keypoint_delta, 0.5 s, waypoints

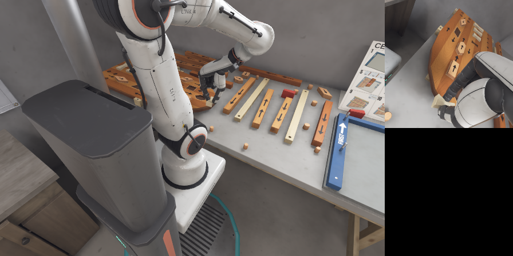R 75 458 667, 1 100 0, -83 1 56, 0, tips 21 50 177, 23 79 178, 9 63 90, -14 60 80, -31 59 72. Base. Camera 1409, -1 69 73, 100 1 0

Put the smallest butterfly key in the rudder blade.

R413499585494500504502500500t502514496i502487495m500501499r500501499l500501500 B500500500
